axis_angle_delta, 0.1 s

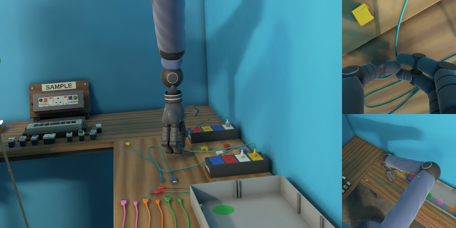R 717 -10 23, 1 -1 -100, -63 -78 0, 0, tips 0 -9 159, 15 5 161, -15 5 161. Base. Camera 340 -1481 537, 23 94 -24, 97 -25 -6

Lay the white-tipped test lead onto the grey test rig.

position: 0.8 -1.1 1.5; rotation: 0.01 0.00 -1.00 8.9; thumb: 0.0 0.3 -0.2; index: 0.0 -0.3 -0.2; middle: 0.0 -0.3 -0.2
base: 0.0 0.0 0.0
